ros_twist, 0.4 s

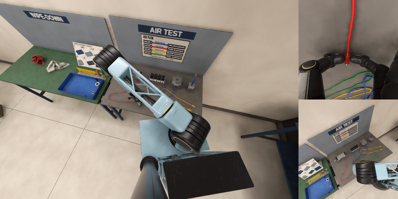R 535 223 9, 5 -22 -97, 100 -5 7, 10, tips 0 -19 158, 30 125 157, 0 14 161, -30 125 157. Camera 3 196 1093, 45 -6 -89, -13 -99 0

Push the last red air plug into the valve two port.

twist: {linear: {x: 0.006, y: -0.009, z: 0.135}, angular: {x: 0.07, y: -0.01, z: 0.05}}
gripper: {position: 0.000}
thumb: {thumb_x: 0.000, thumb_y: 0.043, thumb_z: -0.022}
index: {index_x: 0.000, index_y: -0.025, index_z: 0.019}
middle: {middle_x: 0.000, middle_y: -0.063, middle_z: -0.035}
ring: {ring_x: 0.000, ring_y: -0.022, ring_z: 0.021}
